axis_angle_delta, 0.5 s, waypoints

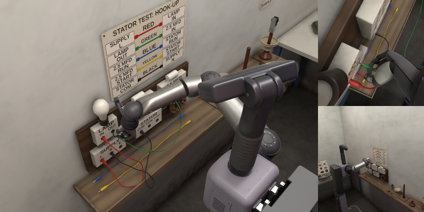R 546 63 211, 45 59 -67, -11 -70 -70, 1, tips 13 30 90, 15 48 92, 6 38 52, -9 36 47. Base. Camera -167 515 1181, 52 -50 -70, -70 -71 -1

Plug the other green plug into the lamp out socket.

position: -0.4 0.0 0.0; gripper: 0.0; thumb: 0.4 1.5 -0.8; index: 0.3 -1.4 -1.0; middle: 0.0 0.0 0.1; ring: 0.0 0.0 0.1
base: 0.0 0.0 0.0
